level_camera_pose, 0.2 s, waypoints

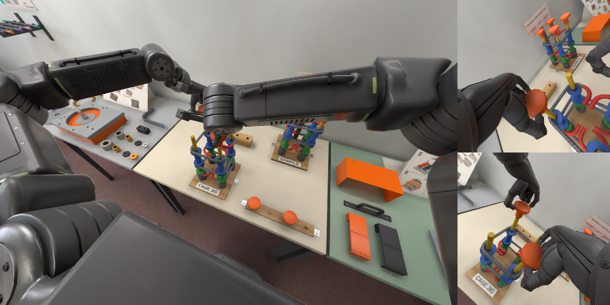R -30 326 323, -19 98 5, 25 0 97, 29, tips 13 11 91, 13 68 92, 6 38 54, -8 36 48, -18 35 44. L -83 326 455, 9 99 -9, -71 0 -71, 30, tips 13 -11 92, 13 -68 93, 6 -37 54, -8 -35 48, -18 -34 44. Base. Camera 642, 0 78 63, 100 0 0
R492581331481598505525500597029t500500500i500500500m500500500r500500500l500500500 L479582364509599491429500429030t500500500i500500500m500500500r500500500l500500500 B500500500

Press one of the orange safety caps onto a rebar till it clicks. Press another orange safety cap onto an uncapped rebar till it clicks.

R492584331481598505525500597014t500505499i500494499l501499501 L479584364509599491429500429015t500497500i501503500m500500501r500501501l501500501
